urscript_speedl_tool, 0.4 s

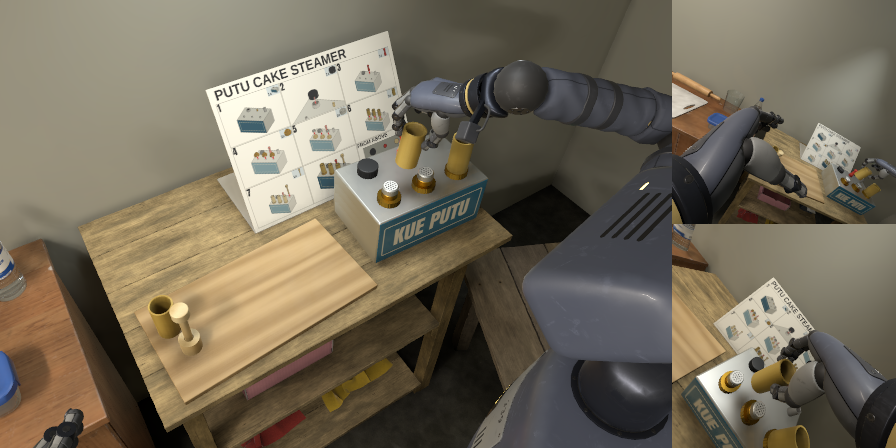R 145 599 741, -16 96 23, -79 -26 55, 35, tips 15 21 124, 24 70 125, 6 72 125, -10 43 56, -22 42 51. L -161 459 147, 37 32 87, 89 15 -43, 96, tips 15 12 123, 21 -106 124, 4 -106 125, -13 -107 122, -28 -104 102. Camera 859, 1 75 66, 100 -2 0

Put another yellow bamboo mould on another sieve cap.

speedl(in_tool([-0.073, -0.062, 0.066, 0.05, -0.07, 0.24]), a=5) # right
rq_move(202) # right
set_thumb([0.000, 0.000, 0.000]) # right
set_index([0.000, 0.000, 0.000]) # right
set_middle([0.000, 0.000, 0.000]) # right
set_ring([0.000, 0.000, 0.000]) # right
set_little([0.000, 0.000, 0.000]) # right
speedl(in_tool([0.000, 0.000, 0.000, 0.00, 0.00, 0.00]), a=5) # left
rq_move(0) # left
set_thumb([0.000, 0.000, 0.000]) # left
set_index([0.000, 0.000, 0.000]) # left
set_middle([0.000, 0.000, 0.000]) # left
set_ring([0.000, 0.000, 0.000]) # left
set_little([0.000, 0.000, 0.000]) # left
